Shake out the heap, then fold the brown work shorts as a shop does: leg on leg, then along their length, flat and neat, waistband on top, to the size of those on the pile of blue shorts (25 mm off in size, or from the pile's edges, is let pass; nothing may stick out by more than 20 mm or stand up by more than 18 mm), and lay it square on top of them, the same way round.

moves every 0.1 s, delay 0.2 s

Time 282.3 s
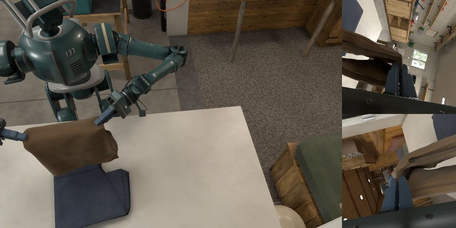C554 R378689361596526488475597503004e262691406 L435688377430519431487402486004e508700477

hold
R500500500 L500500500
hold
hold
hold
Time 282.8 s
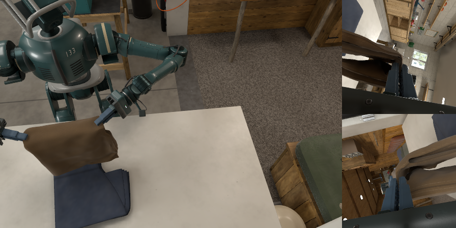C554 R378689361596526488474597503004e263691406 L435689377430519431487402486004e508700477

hold
hold
hold
hold
hold
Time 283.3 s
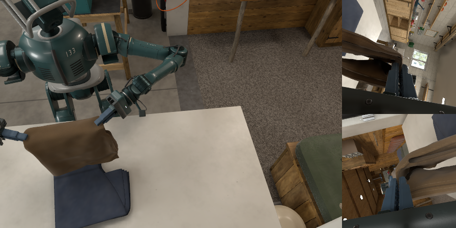C554 R378689361596526488474597503004e263692406 L435689377430519431487402486004e508700477

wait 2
R501506500 L501506501
R502512500 L503512501
R503514500 L503514501
R503513499 L503514500
R502513499 L502514500
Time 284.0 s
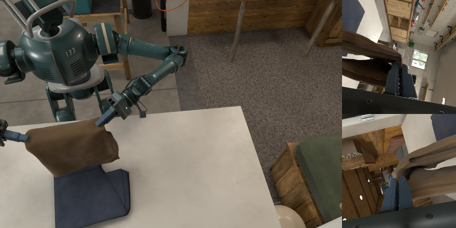C554 R379692361596526488474597503004e263693405 L436692377430519431487402486004e508701479

R501513499500501500500 L502513501
R501513499 L501513501500501500500
R501513498 L501513500
R500512497 L501512498
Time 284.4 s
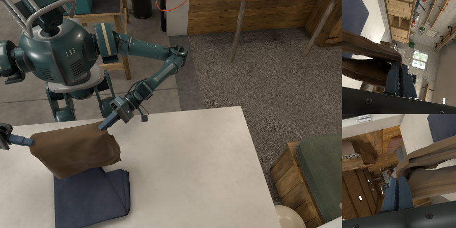C554 R380698361596526487474597503004e263694405 L437698377430519431487402486004e508703480

R500512498 L501511497
R500511497 L501511497
R501510496 L501511497
R502508494 L502509495
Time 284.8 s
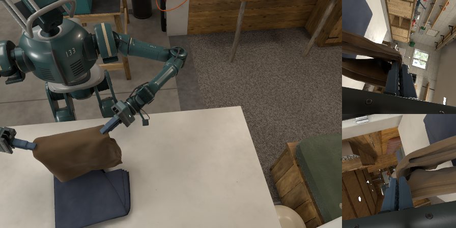C554 R380703360596526487474597503004e263696405 L437703376429519432487402487004e508705480

R502507492 L503507492
R503506489 L503506489
R503505486 L504506486
R504506486 L504507485
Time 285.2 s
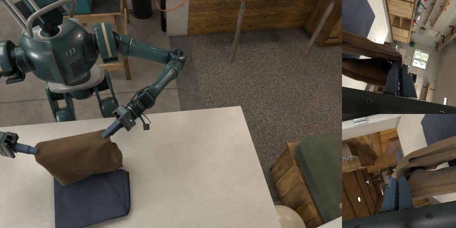C554 R381708357596526487474597503004e265699403 L438708373429519432487402486004e507709478

R504506486 L504507486
R504506486 L504507488
R503506487 L504507488
R503507488 L503507488
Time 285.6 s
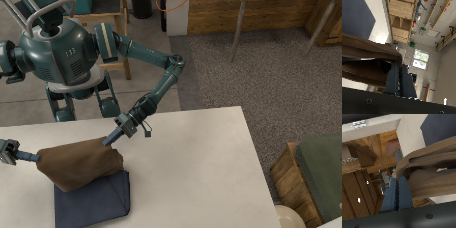C554 R383710351596526487474597503004e268701401 L439710367429519432487402486004e505711474

R503508488 L503507488
R503508488500500499500 L504508488
R503507488 L504508488
R503507488 L503508489
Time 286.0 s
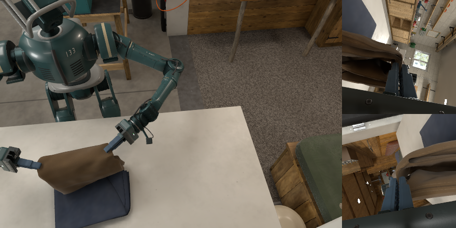C554 R384714346596526487474597503004e272703398 L441714362430519432487402486004e503714470

R503508489 L503508489
R503509488 L504509489
R503508489 L503508490
R502504494 L502505493
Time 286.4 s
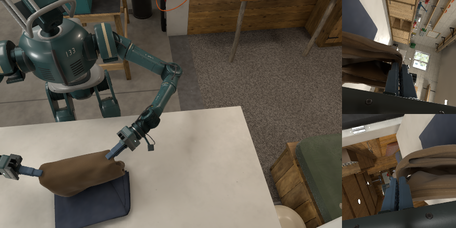C554 R386717341596526488475597503004e276706396 L442717356429519432487402486004e501717465

hold
hold
R500500500 L500500501
hold
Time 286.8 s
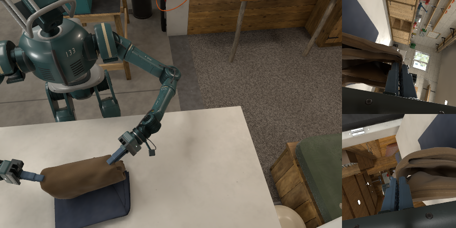C554 R387720338596526487475597503004e278708394 L443720353430519432487402486004e500719463

hold
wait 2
R498493504500501500500 L499493504
R497487509 L498487509500501499500
R496485512500501500500 L497485511
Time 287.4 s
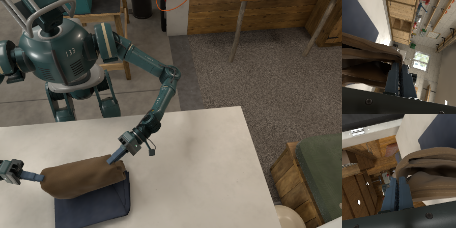C554 R387720338596526487474597504004e278708394 L443720354430519432487402486004e500719463

R496486512 L497486510
R496487512500501500500 L497486510500501500500
R496487513 L497486511
R496488514500501500500 L498487511499501500500
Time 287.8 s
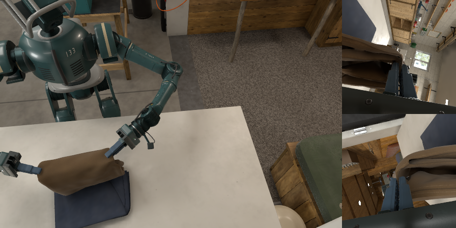C554 R385713343595526486474597504004e274704396 L442713358429520432486402487004e502715466

R496488514 L497488511
R495488515500502500500 L497488512500502500500
R495488516500503499500 L497488512500503500500
R495489518500503499500 L497488513500503500500
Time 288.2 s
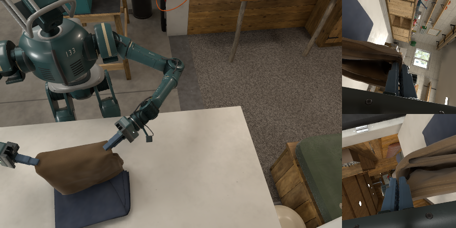C554 R383707350595526483474596505004e268699400 L440707364428519434485402487004e504711470

R494489519500502500500 L496489514500503500500
R494489519500502500500 L496489514500503500500
R495490519500503500500 L496490513500503500500
R495493518500503500500 L497493510500503500500
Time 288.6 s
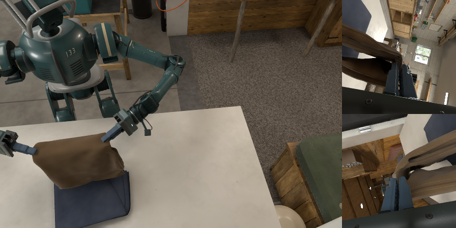C554 R381703357594526480475597505004e264695404 L439703369425519437485402488004e505710472

R496496517500503500500 L498495509500503500500
R496499514500503500500 L498498507500503500500
R497500512500503500500 L498500506500503500500
R497502511500503500500 L498502504500503500500
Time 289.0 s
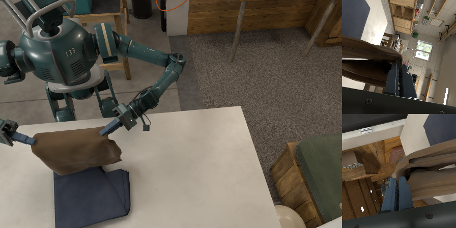C554 R379700364593526475475597506004e260691409 L437700373422519440484402489004e506708474

R498503510500503500500 L499503503500503500500
R499502506 L500502502
L500500501500501500500
hold
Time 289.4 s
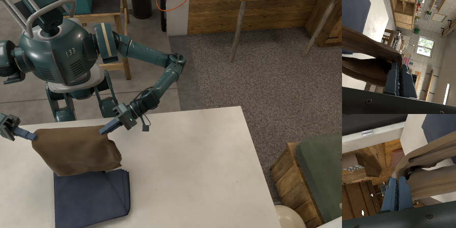C554 R378701369592526471475597507004e258690412 L437701375420520444484402489004e506709474

hold
hold
hold
hold
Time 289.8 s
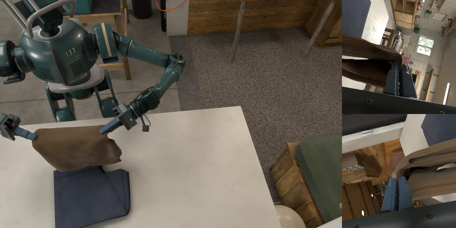C554 R378701369592526471475597508004e258690412 L437701375419520444484402489004e506709474

hold
hold
hold
hold
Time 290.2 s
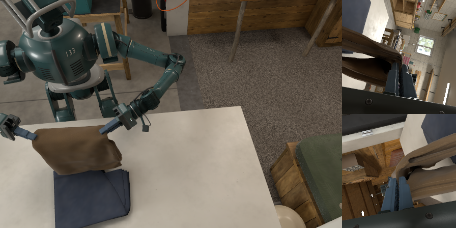C554 R378701369592526471475597508004e258690412 L437701375419520444484402489004e506709474

hold
hold
hold
hold
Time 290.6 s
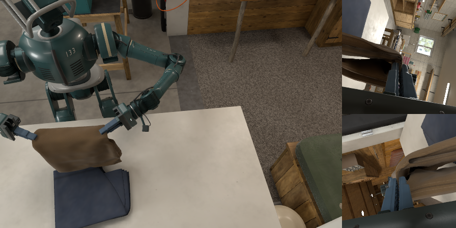C554 R378701369592526471475597508004e258690412 L437701375419520444484402489004e506709474

hold
hold
hold
hold
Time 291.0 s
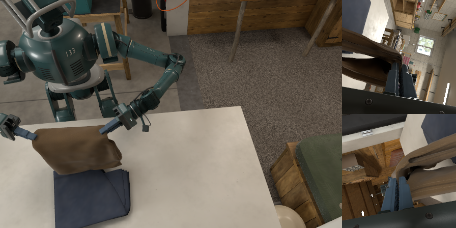C554 R378701369592526471475597508004e258690412 L437701375419520444484402489004e506709474

hold
hold
hold
hold
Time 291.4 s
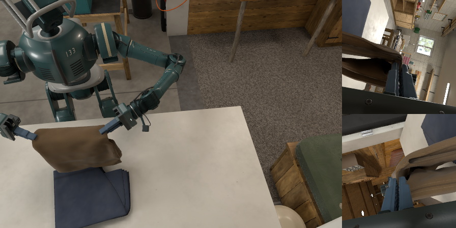C554 R378701369592526471475597508004e258690412 L437701375419520444484402489004e506709474

hold
hold
hold
hold
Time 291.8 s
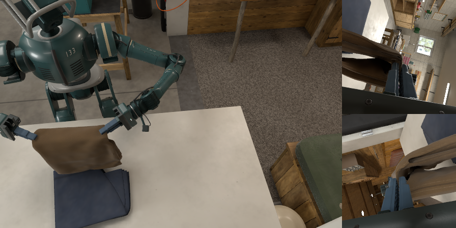C554 R378701369592526471475597508004e258690412 L437701375419520444484402489004e506709474

hold
hold
hold
hold
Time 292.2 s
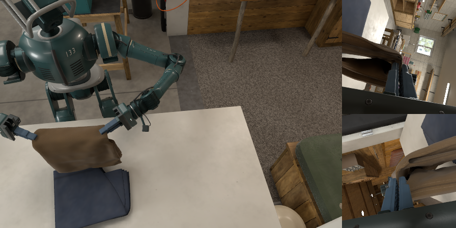C554 R378701369592526471475597508004e258690412 L437701375419520444484402489004e506709474

hold
hold
hold
hold
hold
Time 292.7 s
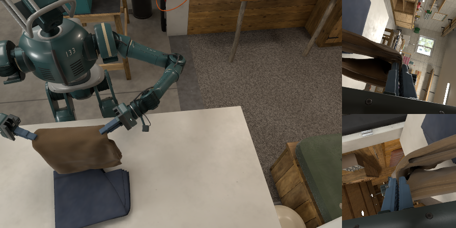C554 R378701369592526471475597508004e258690412 L437701375419520444484402489004e506709474

hold
hold
R499507501 L501508500
R500514500 L501515500
R500515500 L501516500
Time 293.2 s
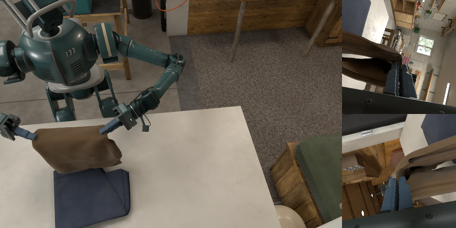C554 R378701369592526471475597507004e258690412 L437701375419520444484402489004e506710474

R500514500 L501514500500499501500
R499511500e499499500 L501511499
R500508498 L501507499
R501504496500499499500 L502505498500499500500
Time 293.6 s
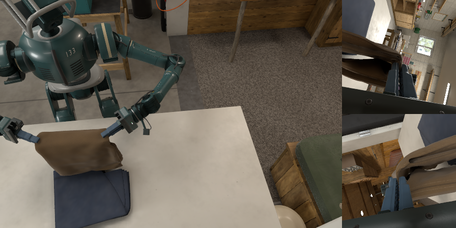C554 R378708369592526471475597507004e258692412 L437708375419519444484402489004e505712475

R501503494501498499500 L502503496500498500500
R502501490500498500500 L503502493500498500500
R503500486500497500500 L503501491500497500500
R504501485500497500500 L503501491500497500500
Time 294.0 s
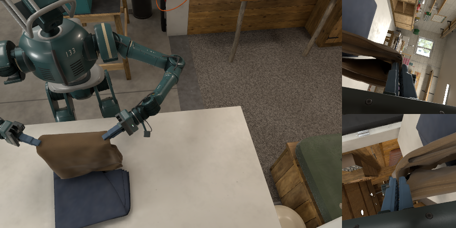C554 R379710367593526473476597508004e258692411 L437710374420519443485402489004e505713475

R504501485500498499500 L503501491500497500500
R503501484500498499500 L504502491500497500500
R504502484500497500500 L504502490500497499500
R504502484499497500500 L503502490500497499500
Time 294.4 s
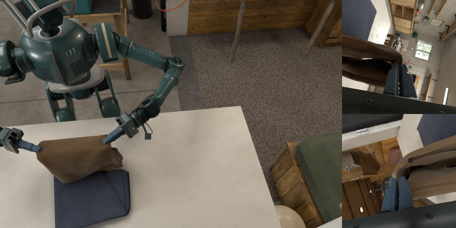C554 R381711360594526477475597507004e262696406 L439711369423519439486402488004e504714473

R504501483499498500500 L503503490500497500500
R504502483500497500500 L504504490500497500500
R504503484500497499500 L504503490500497500500
R504504484500498499500 L503504489
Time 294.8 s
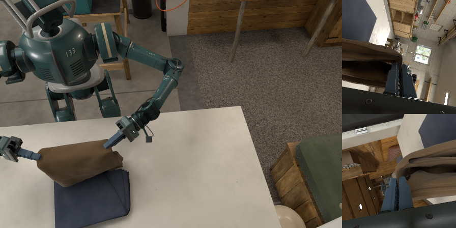C554 R382712353595526480475597505004e266699403 L440712365425519436485402488004e504714471

R504504485500499500500 L503505489500498500500
R504505485 L504506489
R504506485500499500500 L504506489500499500500
R503507485 L503507489500498500500
